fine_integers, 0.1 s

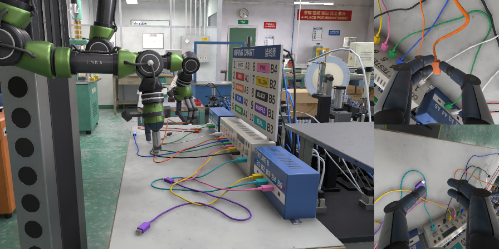R 280 -98 124, -13 48 -87, -36 79 49, 42, tips 0 -30 145, 12 29 147, -12 29 146. L 327 285 116, 20 -22 -96, -75 59 -29, 8, tips 0 13 143, 12 -12 146, -12 -13 146. Base. Camera 497 -982 383, -13 97 -22, 99 13 0
27960,-9815,12382,6004,-29475,-8054,4209,0,-3002,14539,1152,2916,14658,-1152,2918,14642,32678,28503,11571,-13103,27239,-4358,834,0,1259,14338,1151,-1219,14565,-1151,-1350,14593,0,0,0

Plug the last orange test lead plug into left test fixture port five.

27952,-9816,12380,6005,-29474,-8050,4237,0,-3047,14528,1151,2927,14652,-1151,2929,14636,35880,36720,11804,-8732,28931,-2346,0,0,-1212,12917,1151,809,13586,-1152,854,13588,4,0,0
